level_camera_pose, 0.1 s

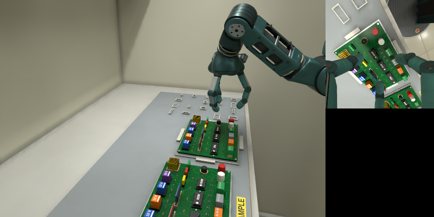R 185 266 684, 5 100 -3, 21 -4 -98, 66, tips 0 -42 153, 36 21 153, -35 20 153. Base. Camera 388, 0 38 92, 100 0 0
R546567421505600497521496402066t500500500i500500500m500500500 B500500500

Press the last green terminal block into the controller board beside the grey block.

R541562425502600499520499402076t500496500i505503500m495503500
